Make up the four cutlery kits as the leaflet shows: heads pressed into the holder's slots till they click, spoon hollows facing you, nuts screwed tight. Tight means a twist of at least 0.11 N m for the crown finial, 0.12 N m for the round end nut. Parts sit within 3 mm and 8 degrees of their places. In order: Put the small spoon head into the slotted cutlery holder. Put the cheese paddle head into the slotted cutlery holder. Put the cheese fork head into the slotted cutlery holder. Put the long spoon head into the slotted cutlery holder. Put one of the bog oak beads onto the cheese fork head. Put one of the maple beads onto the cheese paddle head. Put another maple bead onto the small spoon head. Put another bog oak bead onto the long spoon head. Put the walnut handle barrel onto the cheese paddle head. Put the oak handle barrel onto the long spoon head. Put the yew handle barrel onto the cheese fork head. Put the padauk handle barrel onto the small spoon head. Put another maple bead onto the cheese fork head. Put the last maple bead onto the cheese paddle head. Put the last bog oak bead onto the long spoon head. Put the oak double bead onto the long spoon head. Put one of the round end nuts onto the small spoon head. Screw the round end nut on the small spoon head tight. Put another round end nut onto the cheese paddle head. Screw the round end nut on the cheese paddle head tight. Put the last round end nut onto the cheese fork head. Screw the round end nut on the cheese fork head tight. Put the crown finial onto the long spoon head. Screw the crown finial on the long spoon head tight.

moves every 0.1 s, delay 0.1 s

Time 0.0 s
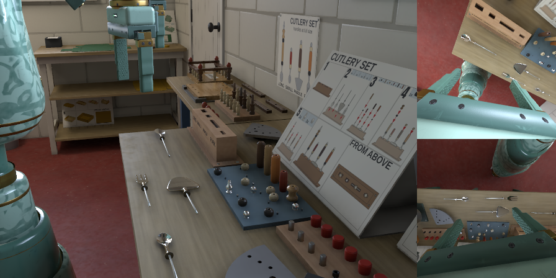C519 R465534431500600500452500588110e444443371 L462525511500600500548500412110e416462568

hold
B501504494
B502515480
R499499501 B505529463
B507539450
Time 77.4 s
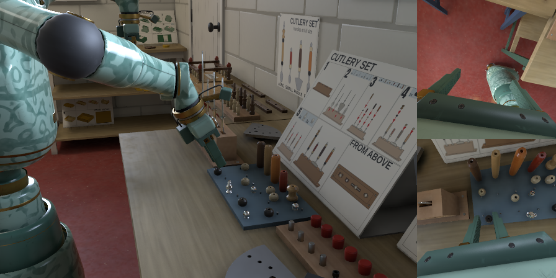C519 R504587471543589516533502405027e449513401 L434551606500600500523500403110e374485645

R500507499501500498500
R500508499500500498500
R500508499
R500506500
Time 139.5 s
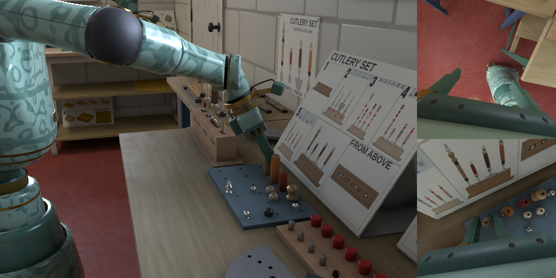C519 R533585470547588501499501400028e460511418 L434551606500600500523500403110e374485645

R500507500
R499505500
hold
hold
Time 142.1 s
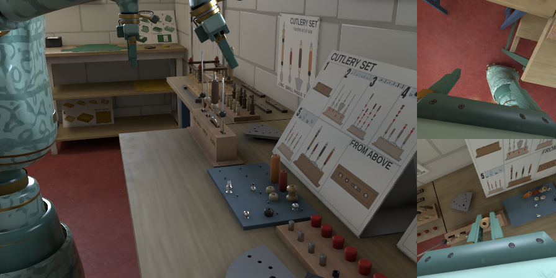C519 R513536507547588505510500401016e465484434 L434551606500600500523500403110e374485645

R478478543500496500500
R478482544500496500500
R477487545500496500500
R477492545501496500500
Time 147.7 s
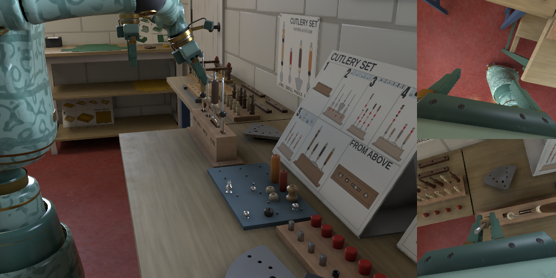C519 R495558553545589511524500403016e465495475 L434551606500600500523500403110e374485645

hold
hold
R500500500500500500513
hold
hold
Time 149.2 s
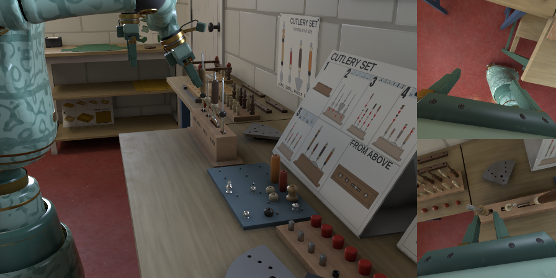C519 R489559551545588512524501403029e466494473 L434551606500600500523500403110e374485645

R485503465500502500500
R487504455500502500500
R491506449499503501500
R496506447499503501500
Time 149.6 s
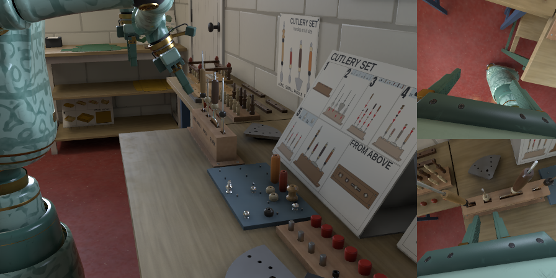C519 R484561534546588511522501402029e468491461 L434551606500600500523500403110e373485645

R502506446499503500500
R508506447500503500500
R515506449500503500500
R520506451
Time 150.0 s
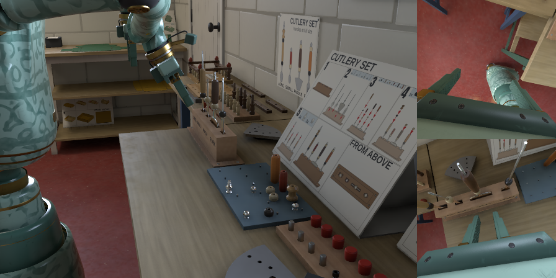C519 R486563511546588509518501402029e467492439 L434551606500600500523500403110e373485645

R523506452499502501500
R524506453500503500500
R527505455500503500500
R531505458500503500500
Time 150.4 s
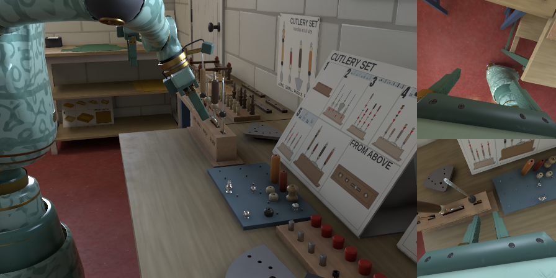C519 R499566488546588507514501401029e460496415 L434551606500600500523500403110e373485645

R536504461
R538504465500502499500
R541504468500503499500e495502492
R542503470e499501498
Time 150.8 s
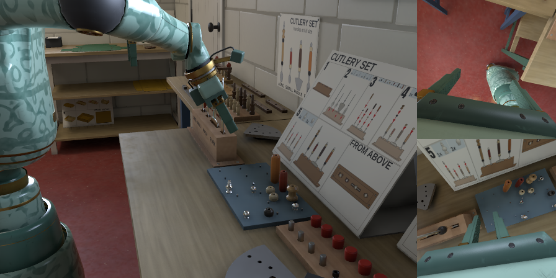C519 R514568474547588506511501401029e456498409 L434551606500600500523500403110e373485645

R540502472500502500500
R537503475
R529505481500501499500
R521506487500501499500
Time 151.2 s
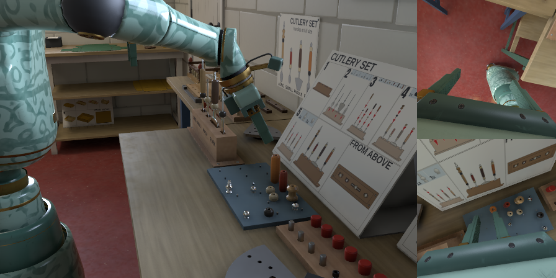C519 R532571461546588504508501400029e457500410 L434551606500600500523500403110e373485645

R511507493
R503509498
R500506500
hold
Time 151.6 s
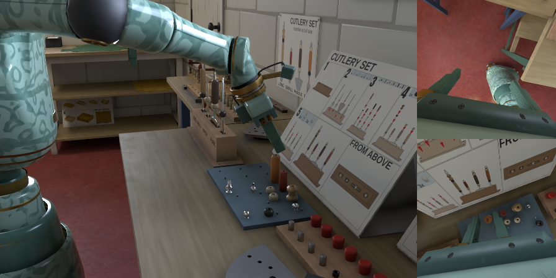C519 R535574459547588504508501400029e457502411 L434551606500600500523500403110e373485645

hold
hold
hold
R500504500
R500509500
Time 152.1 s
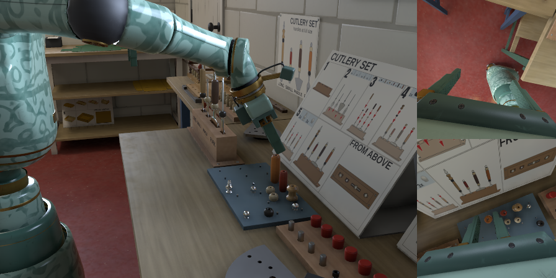C519 R535574459547588504507501400029e457502411 L434551606500600500523500403110e374485645

R500512500
R500512500
R500512500
R500511499
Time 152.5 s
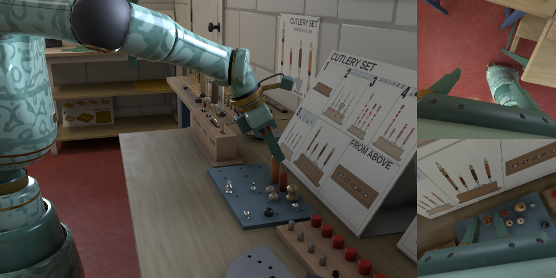C519 R536580459547588504508501400029e458505412 L434551606500600500523500403110e374485645

R500511500
R499512500
R500511500
R500510500
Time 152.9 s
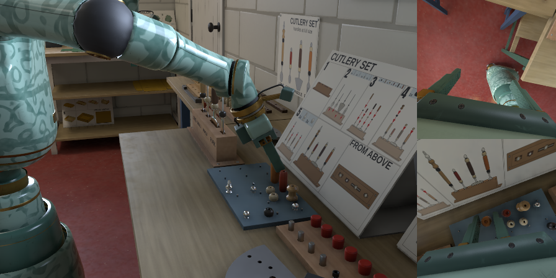C519 R536585459547588504507501400029e458508413 L434551606500600500523500403110e374485645

R500509500
R500507499499501500500
hold
R499500500500500500500
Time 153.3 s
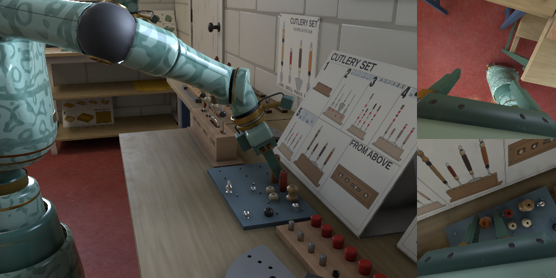C519 R536589459547588503507500400029e459510415 L434551606500600500523500403110e373485645

hold
hold
R500500500500500500471
hold
hold
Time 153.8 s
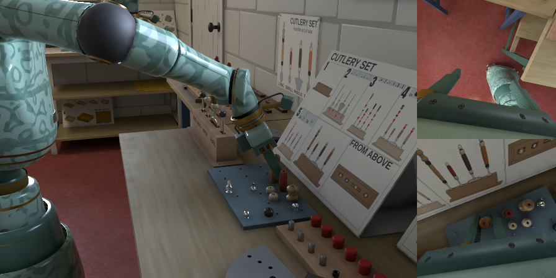C519 R536589459547588503507500400019e459510415 L434551606500600500523500403110e374485645

hold
R499498500
R499492500
R499484500e499489497
R498474501
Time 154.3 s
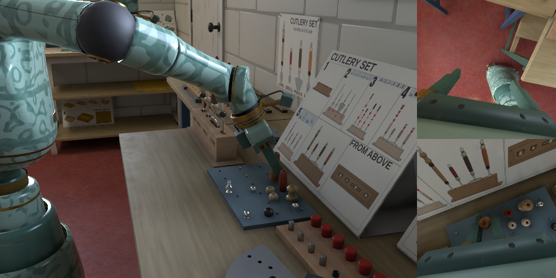C519 R536587459547588503507500400019e459509414 L434551606500600500523500403110e374485645

R496467504500499500500
R490461512500498500500
R483458520500498501500
R478459527500497501500
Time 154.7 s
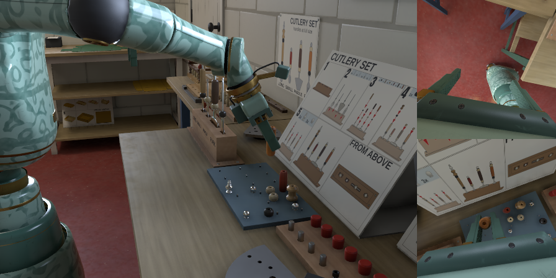C519 R533572463547588504509500400019e457502411 L434551606500600500523500403110e374485645

R475462532500496501500
R474464533500496501500e502477506
R473464534500496501500
R472465534500496501500
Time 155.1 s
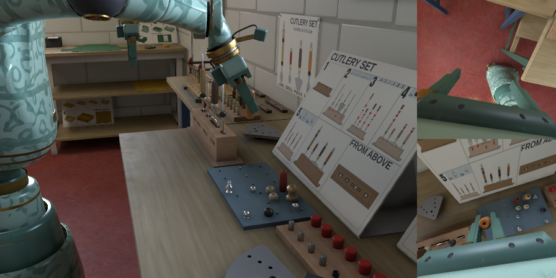C519 R522555476546588507514500401019e457493411 L434551606500600500523500403110e374485645

R472466534500496501500
R474468533500496500500
R476472531500496500500
R480478525500497501500
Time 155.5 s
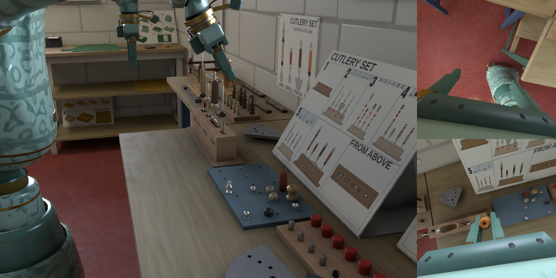C519 R510541490546588510520500402019e458484416 L434551606500600500523500403110e374485645

R484484520500497501500
R488492515
R492497510500499500500
R495499505
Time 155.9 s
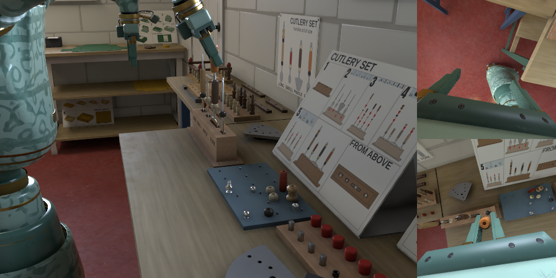C519 R503535498545589511523501403019e459479421 L434551606500600500523500403110e374485645

hold
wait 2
R500500500
hold
hold
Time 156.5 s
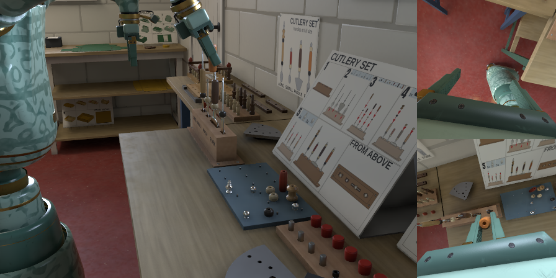C519 R503535499545589511524501403019e460478422 L434551606500600500523500403110e374485645

hold
R502500500
R504501501
R504501501
R504501501
R504500501
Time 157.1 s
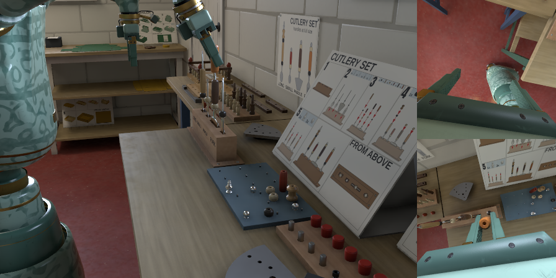C519 R504536500545589511524501403019e460479423 L434551606500600500523500403110e374485645

R505500501
R505501501
R504501501
R504501500
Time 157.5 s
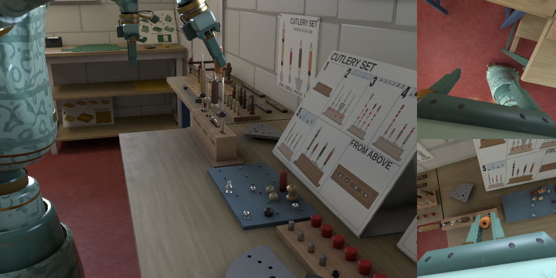C519 R506536500545589511524501403019e461480424 L434551606500600500523500403110e374485645

R504501500
R504502501
R503503501
R501503500
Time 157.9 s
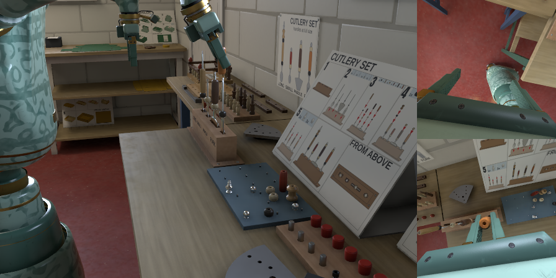C519 R508537501545589511524501403019e461480425 L434551606500600500523500403110e374485645

R500503500
R499503500
R499503500
R500503499
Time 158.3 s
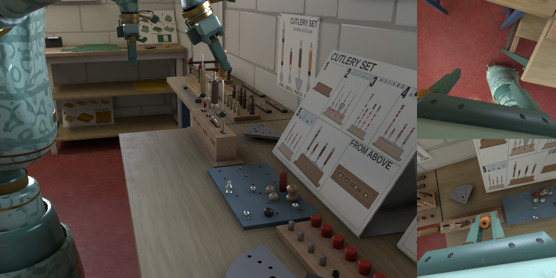C519 R509539501545589511524501403019e462481425 L434551606500600500523500403110e374485645

R500503499
R499503499
R499502500
R500501500
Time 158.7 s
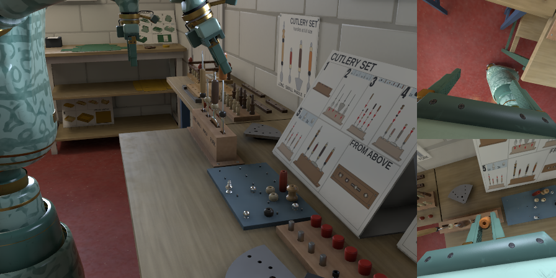C519 R509540501545589511524501403019e462482425 L434551606500600500523500403110e374485645

R500500500
hold
hold
R499505500
R499511500
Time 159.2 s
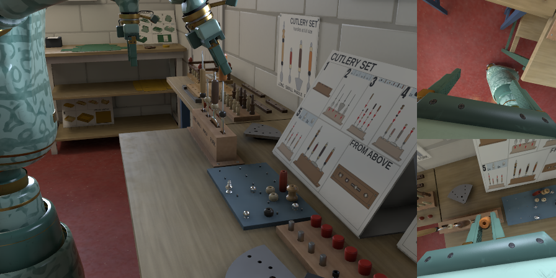C519 R509541501545589511524501403019e462482425 L434551606500600500523500403110e374485645

R500515500e502504503
R500517500
R500518500
R500520500
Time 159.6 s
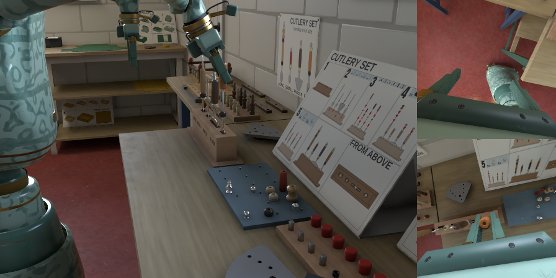C519 R509548501545589511524501403019e463486426 L434551606500600500523500403110e374485645

R500520500
R500518500
R500515500
R500512500
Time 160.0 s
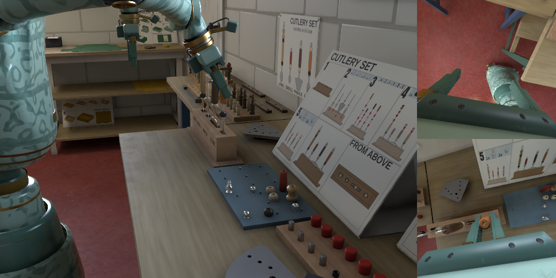C519 R509556501545589511524501403019e464490426 L434551606500600500523500403110e374485645

R499507500
hold
hold
hold
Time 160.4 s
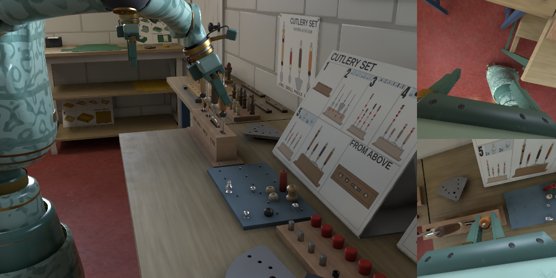C519 R509559501545589512524501403019e464492427 L434551606500600500523500403110e374485645

R500499500499500500512
hold
hold
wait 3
R497500499
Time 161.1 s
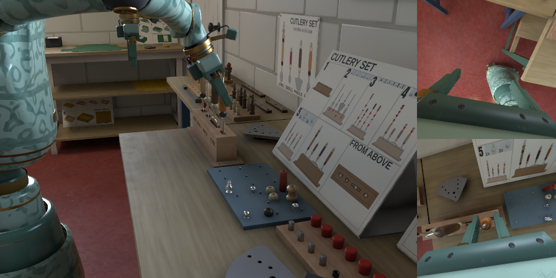C519 R509559501545589511524500403031e464491427 L434551606500600500523500403110e374485645

R491500498
R487500496
R485500495
R487501490
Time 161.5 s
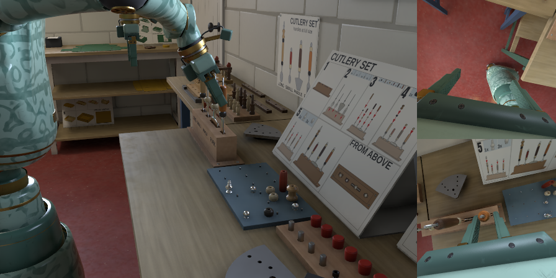C519 R505559500545589511524500403031e464491426 L434551606500600500523500403110e374485645

R491504482500501500500
R498506475500502500500
R506508471500503500500
R514510467500503500500
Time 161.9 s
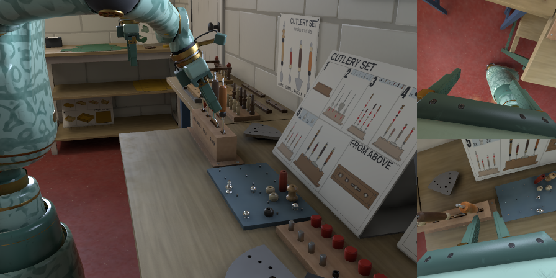C519 R503561491545589510522500402031e461492418 L434551606500600500523500403110e374485645

R520512461500504500500
R526512457500504500500
R530512456500504500500e489507483
R532513457500504499500e491506487
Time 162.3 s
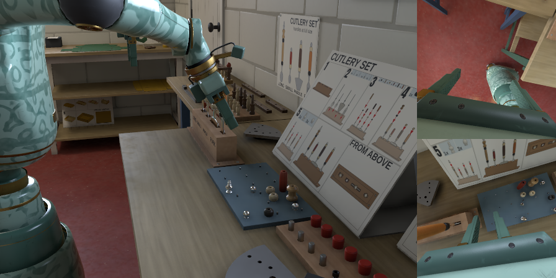C519 R513567474545589508516500401031e456496409 L434551606500600500523500403110e373485645

R534512459500504499500e495507493
R536511462500504499500
R535510466500504499500
R531510472500503499500
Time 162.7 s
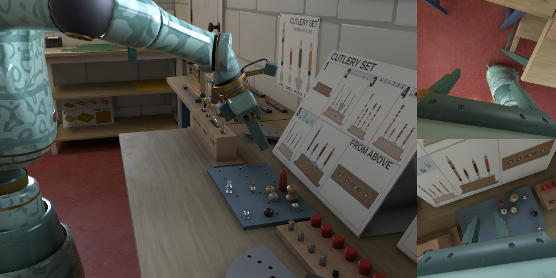C519 R529573456546588505510500401031e453500405 L434551606500600500523500403110e373485645

R524509480500502499500
R515510488
R507510496500501500500
R502508499
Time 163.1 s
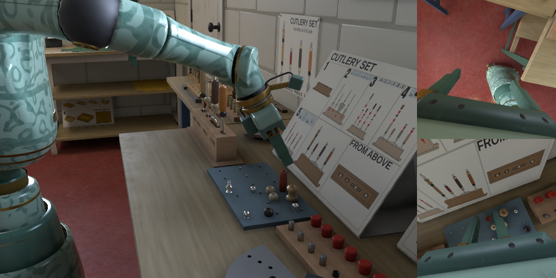C519 R538578448546588503508500400031e455503408 L434551606500600500523500403110e374485645

hold
hold
hold
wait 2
R499500500500500499497
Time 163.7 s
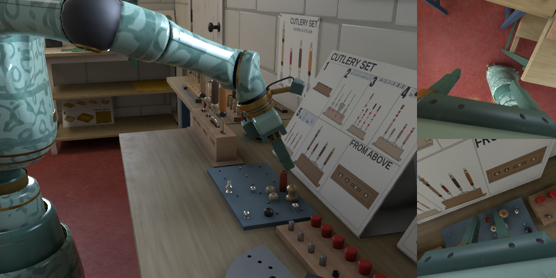C519 R538579448546589503507500400031e456504409 L434551606500600500523500403110e374485645

hold
hold
R500499500
R500502500
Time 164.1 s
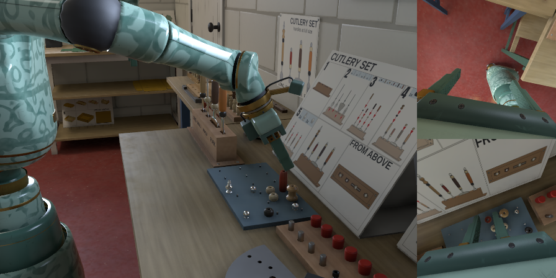C519 R538579448547588503507500400028e455504408 L434551606500600500523500403110e374485645

R500508500500500501500
R500513500
R500515500
R500516500
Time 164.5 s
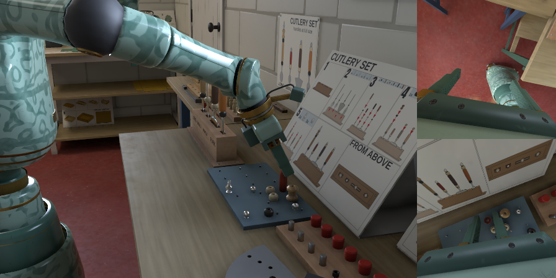C519 R538583448546589503507500400028e456506410 L434551606500600500523500403110e374485645

R500516500
R500514500
R500510500
R499506499
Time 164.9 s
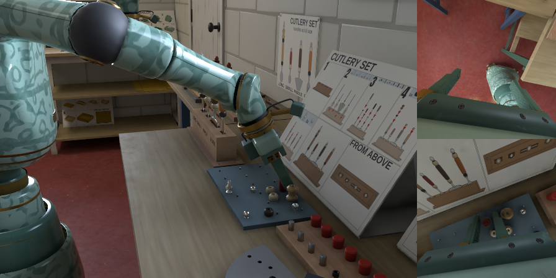C519 R539590449546589503507500400028e457510412 L434551606500600500523500403110e374485645

hold
hold
hold
R500500500500500500472
hold
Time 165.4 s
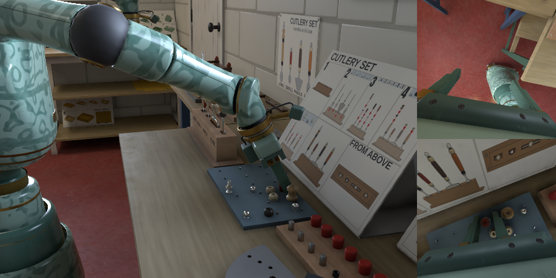C519 R538591448546589503507500400028e457510412 L434551606500600500523500403110e374485645

hold
hold
R499495500
R499489500e499490497
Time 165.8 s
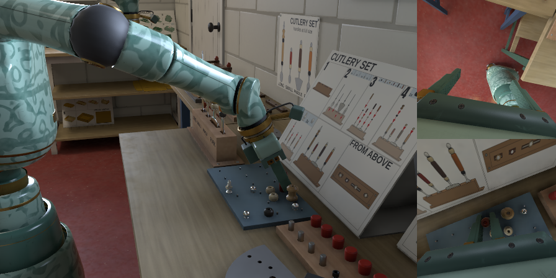C519 R539592448546589503507500400016e457511412 L434551606500600500523500403110e374485645

R497481502
R493474505
R484472511500499500500
R471476519
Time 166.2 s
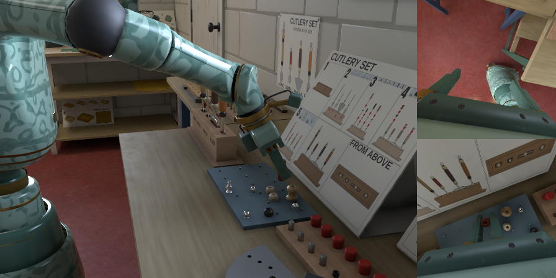C519 R537584449547588503507500400016e456506409 L434551606500600500523500403110e374485645

R462481526500498501500
R458485529500498501500
R458487530500498501500
R459487532500498501500
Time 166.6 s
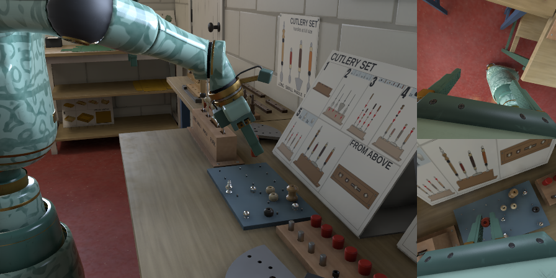C519 R520574461547588504510500401016e452500403 L434551606500600500523500403110e374485645

R461486535500498501500
R465485538500497500500e509489512
R469484541500497500500
R473484544500498501500
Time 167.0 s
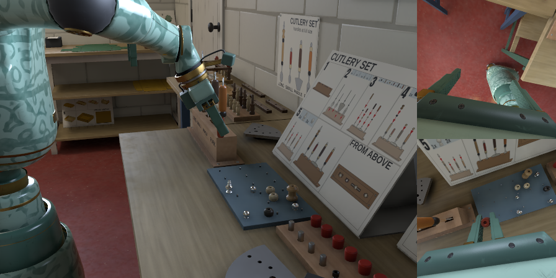C519 R505568474547588506513500401016e454497406 L434551606500600500523500403110e374485645

R476483546500498501500
R478483547500497501500
R481482547500497500500
R486482548500497500500
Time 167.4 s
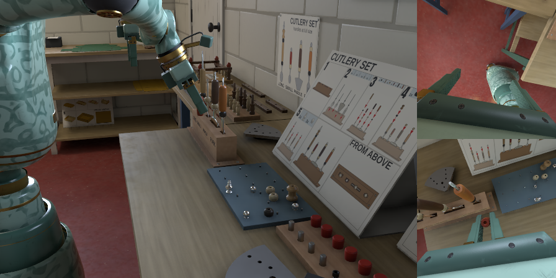C519 R494561494546589508517500401016e461491420 L434551606500600500523500403110e374485645

R493483549500497500500
R499483550500498500500
R504483549500498500500
R507484545501497500500
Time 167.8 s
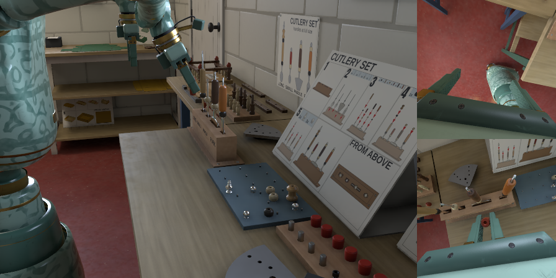C519 R490553518545589509520499402016e467485445 L434551606500600500523500403110e374485645

R507486538
R506489529
R505492521500499499500
R503495515500498500500
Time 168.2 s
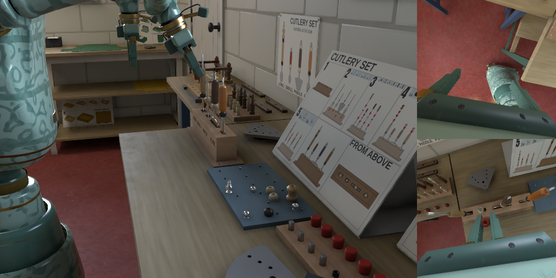C519 R492548533545589510522500403016e467484455 L434551606500600500523500403110e374485645

R501497509
hold
hold
R500499499
